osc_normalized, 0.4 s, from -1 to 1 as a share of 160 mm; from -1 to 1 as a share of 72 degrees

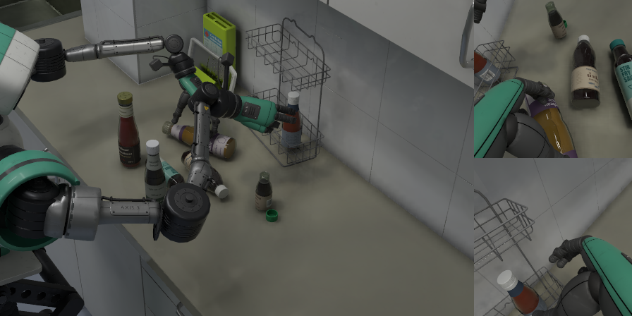R 725 -113 189, 74 35 -58, 43 -90 1, 70, tips 15 4 124, 23 89 126, 6 90 125, -10 40 66, -21 39 60. L 605 84 74, -24 -3 -97, -37 93 6, 95, tips 15 8 124, 24 -102 125, 6 -101 126, -10 -40 66, -21 -39 59. Camera -303 -1362 1287, 47 64 -61, 81 -58 1

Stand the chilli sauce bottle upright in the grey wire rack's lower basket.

[0.000, 0.000, 0.000, 0.000, 0.000, 0.000, -0.47, 0.000, 0.000, 0.000, 0.000, 0.000, 0.000, 0.000, 0.000, 0.000, 0.000, 0.000, 0.000, 0.000, 0.000, 0.000, 0.003, 0.000, 0.106, 0.000, 0.000, 0.000, -0.97, 0.000, 0.000, 0.000, 0.000, 0.000, 0.000, 0.007, -0.012, -0.001, 0.000, 0.000, 0.000, 0.000, 0.000, 0.000]
